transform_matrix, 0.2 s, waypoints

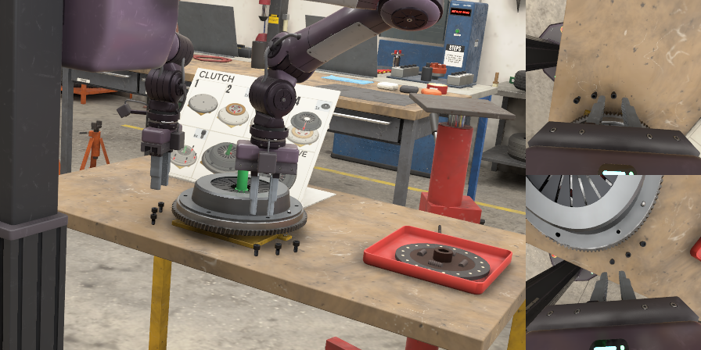R 280 -229 897, 0 0 -100, 55 -83 0, 20. L 356 75 868, 0 0 -100, 96 28 0, 30. Base. Camera -868 -918 1296, 83 50 -24, 53 -84 9
right matrix: 0.834 0.551 0.002 0.280 0.551 -0.834 0.005 -0.229 0.004 -0.003 -1.000 0.897; gripper: 0.020
left matrix: -0.282 0.959 -0.004 0.356 0.959 0.282 -0.002 0.075 -0.001 -0.004 -1.000 0.868; gripper: 0.030
base: 0.000 0.000 0.000

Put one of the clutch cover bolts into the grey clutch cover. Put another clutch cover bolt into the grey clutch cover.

right matrix: 0.726 0.688 0.009 0.279 0.688 -0.726 0.006 -0.229 0.011 0.002 -1.000 0.866
left matrix: -0.281 0.960 -0.003 0.356 0.960 0.281 -0.003 0.075 -0.002 -0.004 -1.000 0.856; gripper: 0.020
